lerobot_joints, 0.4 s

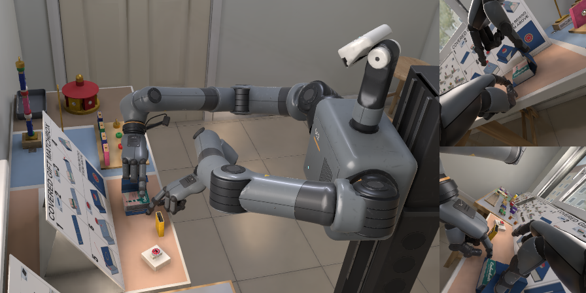R joints 39 53 -26 95 109 -75 -55, 573 -148 837, 1 28 -96, 3 96 28, 71, tips 17 -13 121, 29 105 124, 6 44 75, -13 40 67. L joints 91 5 -91 79 -133 98 -58, 484 -134 744, 22 10 -97, -88 -42 -24, 0, tips 35 -77 95, 30 -110 120, 6 -40 65, -13 -38 59. Torso joints 515. Base. Camera 531 977 1781, -12 -80 -58, -99 9 8
{"right_j1.pos": 39.3, "right_j2.pos": 53.2, "right_j3.pos": -25.7, "right_j4.pos": 94.9, "right_j5.pos": 108.8, "right_j6.pos": -75.2, "right_j7.pos": -55.1, "right_grip.pos": 74, "right_thumb_x.pos": 17.1, "right_thumb_y.pos": -13.1, "right_thumb_z.pos": 121.4, "right_index_x.pos": 29.0, "right_index_y.pos": 105.5, "right_index_z.pos": 123.7, "right_middle_x.pos": 5.6, "right_middle_y.pos": 43.8, "right_middle_z.pos": 75.0, "right_ring_x.pos": -13.1, "right_ring_y.pos": 40.0, "right_ring_z.pos": 66.9, "left_j1.pos": 91.0, "left_j2.pos": 4.9, "left_j3.pos": -91.2, "left_j4.pos": 79.2, "left_j5.pos": -133.3, "left_j6.pos": 97.5, "left_j7.pos": -58.3, "left_grip.pos": 0, "left_thumb_x.pos": 35.5, "left_thumb_y.pos": -76.9, "left_thumb_z.pos": 94.9, "left_index_x.pos": 29.6, "left_index_y.pos": -110.4, "left_index_z.pos": 120.4, "left_middle_x.pos": 5.6, "left_middle_y.pos": -40.3, "left_middle_z.pos": 64.6, "left_ring_x.pos": -13.0, "left_ring_y.pos": -37.8, "left_ring_z.pos": 59.0, "t1.pos": 514.9, "forward.pos": 0.0, "left.pos": 0.0, "turn_left.pos": 0.0}

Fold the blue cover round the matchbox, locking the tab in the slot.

{"right_j1.pos": 40.6, "right_j2.pos": 52.5, "right_j3.pos": -28.3, "right_j4.pos": 96.7, "right_j5.pos": 105.4, "right_j6.pos": -74.1, "right_j7.pos": -52.2, "right_grip.pos": 74, "right_thumb_x.pos": 17.2, "right_thumb_y.pos": -13.5, "right_thumb_z.pos": 121.6, "right_index_x.pos": 28.9, "right_index_y.pos": 104.7, "right_index_z.pos": 123.7, "right_middle_x.pos": 5.6, "right_middle_y.pos": 44.0, "right_middle_z.pos": 75.5, "right_ring_x.pos": -13.1, "right_ring_y.pos": 40.7, "right_ring_z.pos": 66.4, "left_j1.pos": 90.8, "left_j2.pos": 5.0, "left_j3.pos": -91.1, "left_j4.pos": 79.0, "left_j5.pos": -133.1, "left_j6.pos": 97.1, "left_j7.pos": -58.8, "left_grip.pos": 0, "left_thumb_x.pos": 35.5, "left_thumb_y.pos": -76.7, "left_thumb_z.pos": 94.9, "left_index_x.pos": 29.6, "left_index_y.pos": -107.6, "left_index_z.pos": 121.4, "left_middle_x.pos": 5.6, "left_middle_y.pos": -40.3, "left_middle_z.pos": 64.5, "left_ring_x.pos": -12.8, "left_ring_y.pos": -37.4, "left_ring_z.pos": 59.5, "t1.pos": 514.7, "forward.pos": 0.0, "left.pos": 0.0, "turn_left.pos": 0.0}
